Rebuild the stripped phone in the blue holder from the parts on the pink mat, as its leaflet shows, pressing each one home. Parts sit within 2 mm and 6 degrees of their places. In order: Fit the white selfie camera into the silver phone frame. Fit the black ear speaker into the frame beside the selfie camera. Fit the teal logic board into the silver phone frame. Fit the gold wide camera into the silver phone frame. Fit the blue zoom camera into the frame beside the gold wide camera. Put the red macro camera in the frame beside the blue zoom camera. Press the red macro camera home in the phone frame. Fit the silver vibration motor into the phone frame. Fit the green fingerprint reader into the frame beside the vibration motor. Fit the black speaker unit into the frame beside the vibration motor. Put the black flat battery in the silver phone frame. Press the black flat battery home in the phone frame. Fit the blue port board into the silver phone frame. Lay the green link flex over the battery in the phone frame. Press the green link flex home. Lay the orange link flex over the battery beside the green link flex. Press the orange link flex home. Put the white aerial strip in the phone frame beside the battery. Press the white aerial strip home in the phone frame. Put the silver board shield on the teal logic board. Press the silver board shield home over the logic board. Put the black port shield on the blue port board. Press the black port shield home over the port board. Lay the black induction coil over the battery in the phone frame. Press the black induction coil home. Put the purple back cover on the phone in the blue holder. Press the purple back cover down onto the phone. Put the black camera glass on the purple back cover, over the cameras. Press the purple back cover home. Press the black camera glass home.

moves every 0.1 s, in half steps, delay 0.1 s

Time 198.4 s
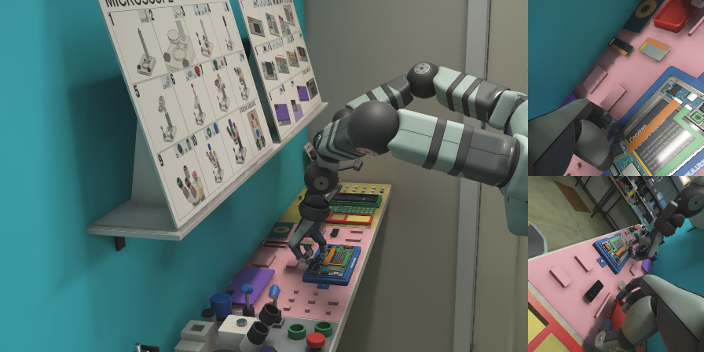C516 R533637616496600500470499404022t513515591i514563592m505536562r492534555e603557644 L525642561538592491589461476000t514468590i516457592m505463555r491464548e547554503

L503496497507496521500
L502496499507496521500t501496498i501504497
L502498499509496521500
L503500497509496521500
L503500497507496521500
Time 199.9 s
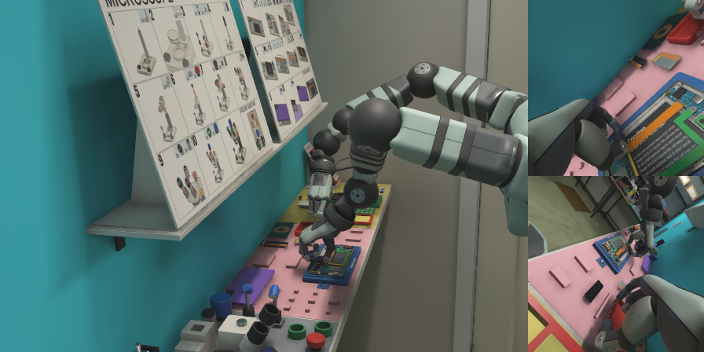C516 R533637616496600500470499404022t513515591i514563592m505536562r492534555e603557644 L525642561498600507598503479000t514467590i516457593m505463555r491464548e547553500

L503498497509500527500e499514518
L503500497509498527500
L505500497509498527500
L504500499509500527500t501498499i501505496e513508549
L505500497509500527500e521506564
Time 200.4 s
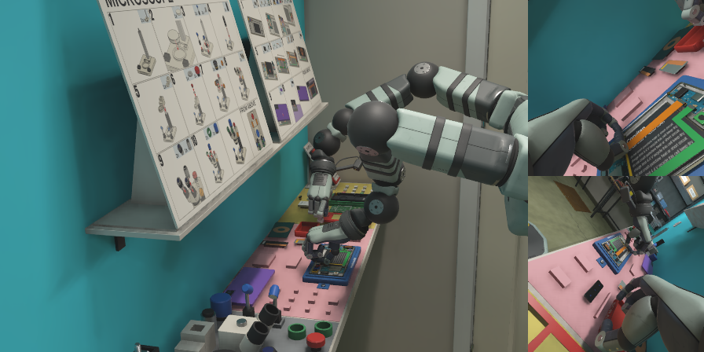C516 R533637616496600500470499404022t513515591i514563592m505536562r492534555e603557644 L525641561474595514594529481000t514467590i516457593m505463555r491464548e548555507

L505502497509498527500e529512579
L504504499507498525500e537516588
L502506499506500516500
hold
L501508498501498502500
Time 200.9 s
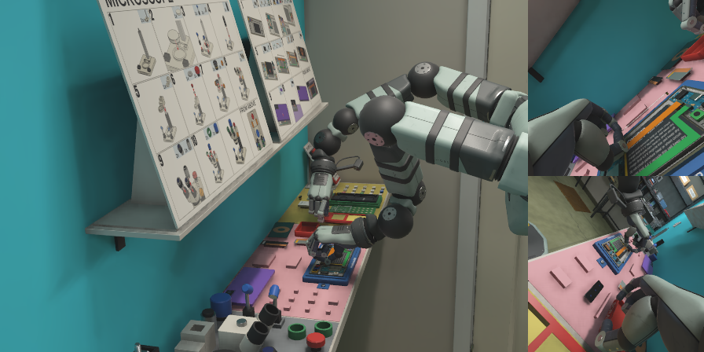C516 R533637616496600500470499404022t513515591i514563592m505536562r492534555e603557644 L525640561456588520586547483000t514466589i516456592m505463555r491464548e554556524

hold
hold
L501502498500500500500e508494509
L501496498e509484507
L493494496498500493500e502472486
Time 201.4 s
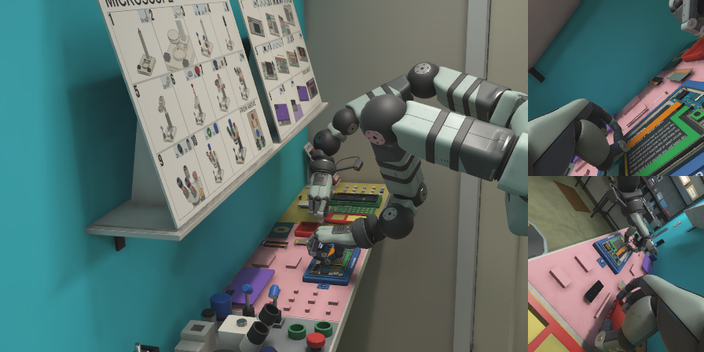C516 R533637616496600500470499404022t513515591i514563592m505536562r492534555e603557644 L525640561456588521586547483000t514467589i516457592m505463555r491464548e556555525

L485494496496500486500e489460457
L474494495496500478500
R501498496 L468496495494502469500
L464500496493504467500
L463502498493506467500
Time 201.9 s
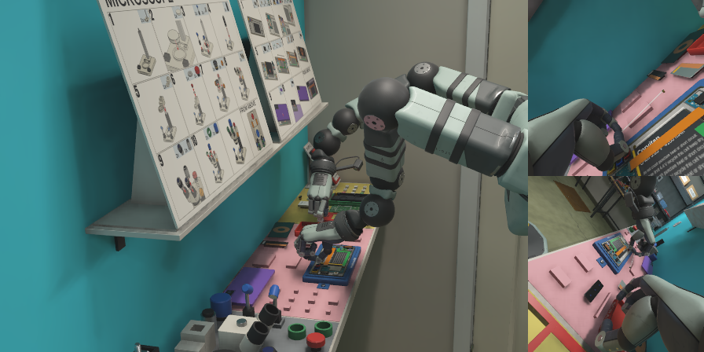C516 R533637616496600500470499404022t513515591i514563592m505536562r492534555e603557644 L518640560476596516594527480000t514467589i516457592m505463555r491464548e552545509

L463506498493506465500
L465510498495504467500
L474514497497504474500
L482516497497504482500
L492514498
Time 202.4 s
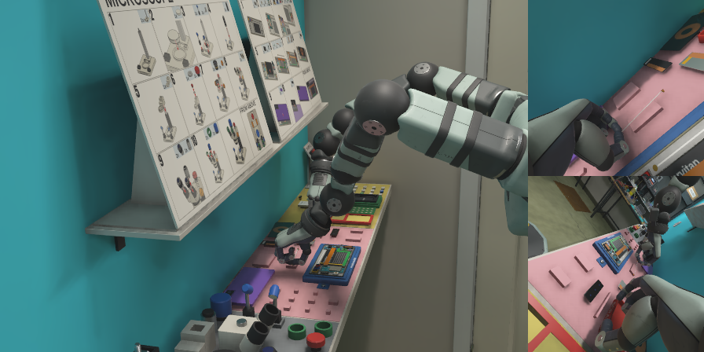C516 R533637616496600500470499404022t513515591i514563592m505536562r492534555e603557644 L512643560500599512597503476000t514467589i516457592m505463555r491464548e550546501

L499510498
L502504499500498500500
hold
hold
hold
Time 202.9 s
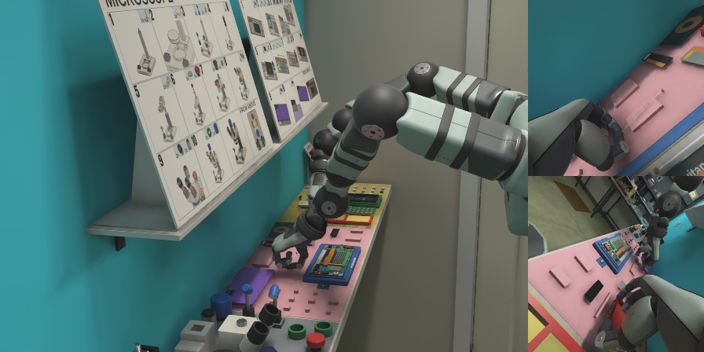C516 R533637616496600500470499404022t513515591i514563592m505536562r492534555e603557644 L511644560502599511597500476000t514467589i516457592m505463555r491464548e549547501

Lt500499500i500503498
Lt501500500i500501500
Lt500501500i500499500
hold
Lt500502500i500498500
Lt500504500i499494500m500500502r500501502
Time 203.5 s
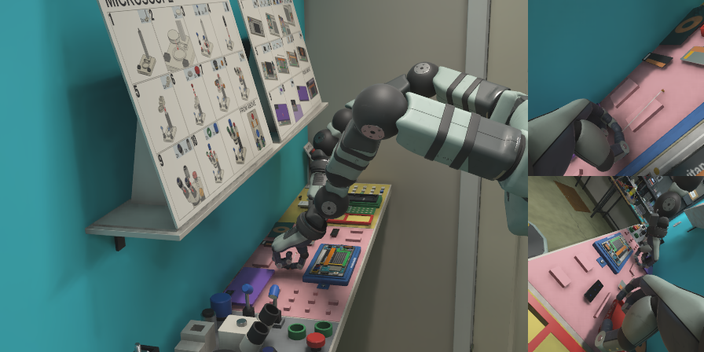C516 R533637616496600500470499404022t513515591i514563592m505536562r492534555e603557644 L511645560502599511597501476000t514468590i516456592m505463555r491464548e549547501

Lt500507501i499491500r500501503
Lt500505501i499493500r500501504
Lm500500502r501501504
Lt500500501m500500505r501501504
Lt500499500m500500505
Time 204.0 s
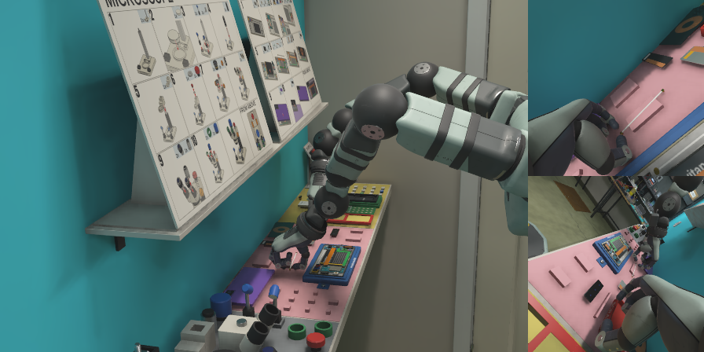C516 R533637616496600500470499404022t513515591i514563592m505536562r492534555e603557644 L511645560502599511597501476006t514474590i515448592m505463557r491466553e549547501

Lm500500504
hold
hold
L504500501488490505500
L504504501479482507500
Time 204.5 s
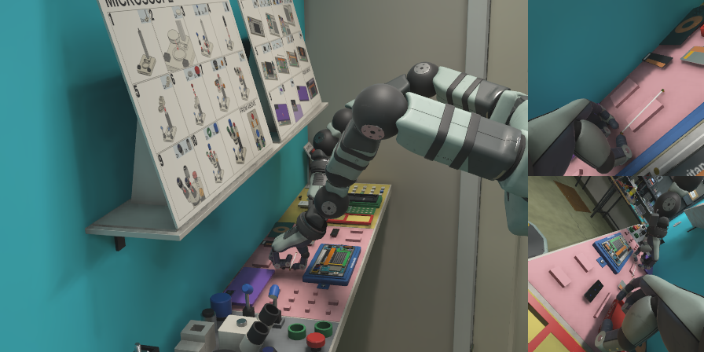C516 R533637616496600500470499404022t513515591i514563592m505536562r492534555e603557644 L511645560502599510597501477005t514473590i515447592m505463562r492466555e549547501

L505502504484486506500
hold
hold
hold
hold
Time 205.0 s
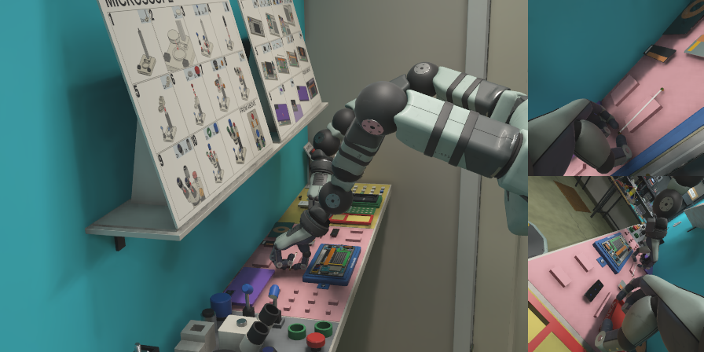C516 R533637616496600500470499404022t513515591i514563592m505536562r492534555e603557644 L511645560498600501599502484005t514473590i515447592m505463562r492466555e551548510

hold
Lt500498500i500504499
L501500498t500496500i501506499
hold
Lt500497500i501505500
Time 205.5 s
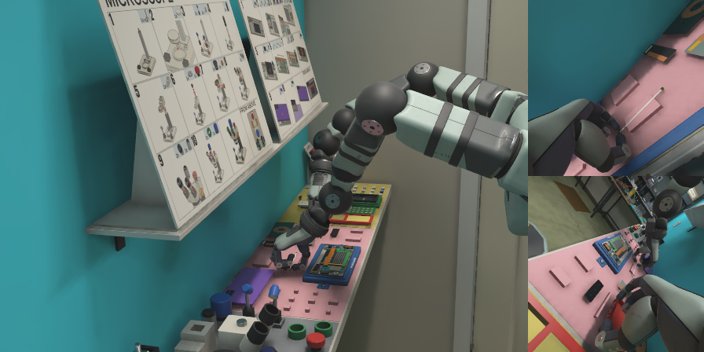C516 R533637616496600500470499404022t513515591i514563592m505536562r492534555e603557644 L511645560498600501599502484001t514471590i515451592m505463562r492466555e551548510

Lt500497500i500505500
hold
Lt500497500i500503500
Lt500496500
Lt500500499i500501499
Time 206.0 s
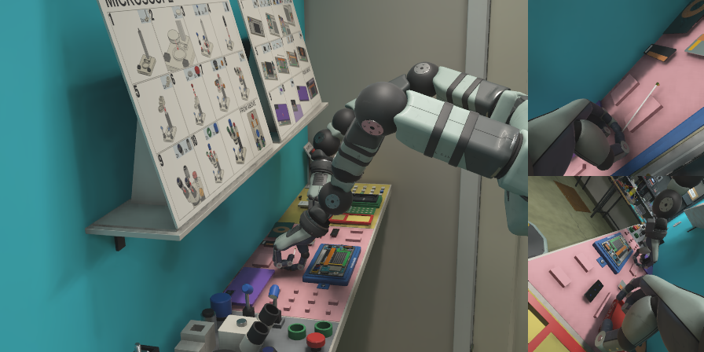C516 R533637616496600500470499404022t513515591i514563592m505536562r492534555e603557644 L511645560498600501599502484000t514467591i516456592m505463562r492466555e551548510

Lt501498497i501504497m500500498r500500498
Lm500500497
Lt501497498r500500497
Lt500496499m500500497
Lr500500498
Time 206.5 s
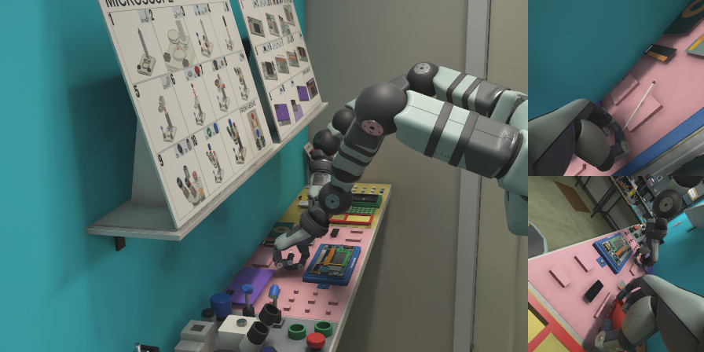C516 R533637616496600500470499404022t513515591i514563592m505536562r492534555e603557644 L511645560498600501599502484000t515468590i516457591m505463559r492466553e551548510

Lm500500497r500500498
hold
hold
Lr499499499
hold
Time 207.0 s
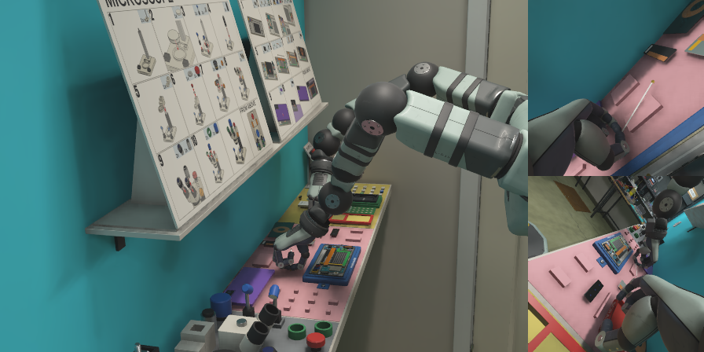C516 R533637616496600500470499404022t513515591i514563592m505536562r492534555e603557644 L511645560498600501599502484000t515468591i516457591m505463556r492466550e551548510

hold
hold
L502496499
L502492499
L503488497
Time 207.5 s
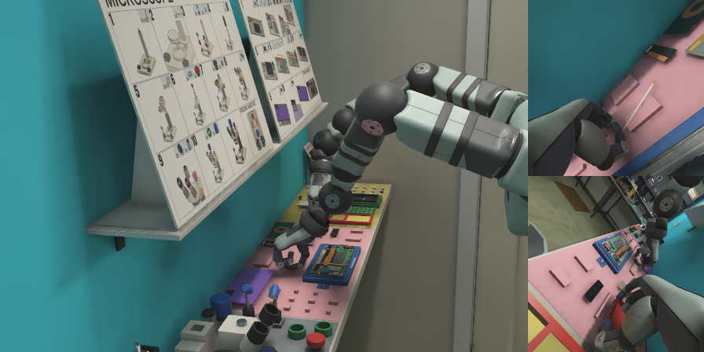C516 R533637616496600500470499404022t513515591i514563592m505536562r492534555e603557644 L511645560498600501599502484000t515468591i516457591m505463556r491465550e551548510

L501486496
L501484498
L501486498
hold
hold
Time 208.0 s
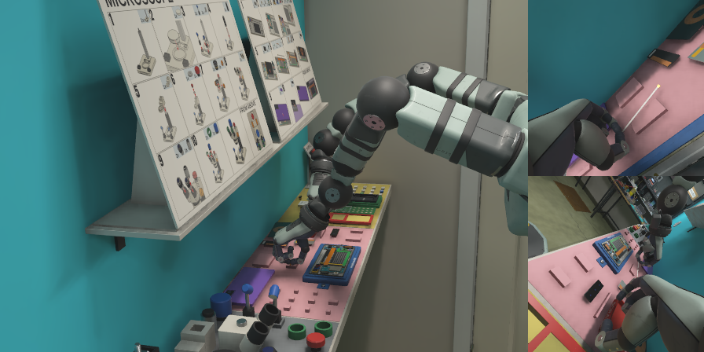C516 R533637616496600500470499404022t513515591i514563592m505536562r492534555e603557644 L511642560498600501599502484000t515468591i516457591m505463556r491465550e552546510

hold
L509492498499504498500
L519484499500508494500
L531482501499514489500
L542488499498518485500
L546496499497522480500i500502500
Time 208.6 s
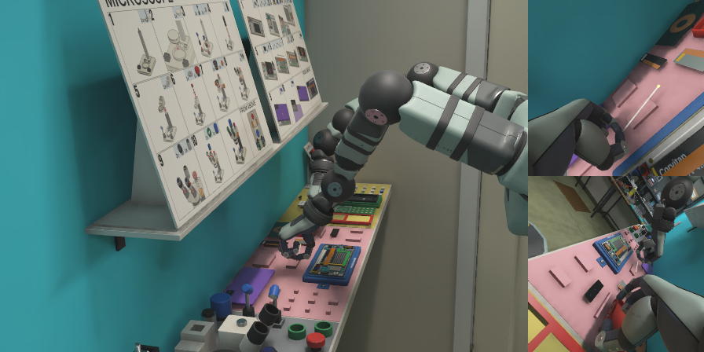C516 R533637616496600500470499404022t513515591i514563592m505536562r492534555e603557644 L517639560506600500597495475000t515468591i516457591m505463556r491465550e553542506

L548502501499522481500
L537508500500516485500
L525508499499510489500
L515506500500506494500t501496497i501503498
hold
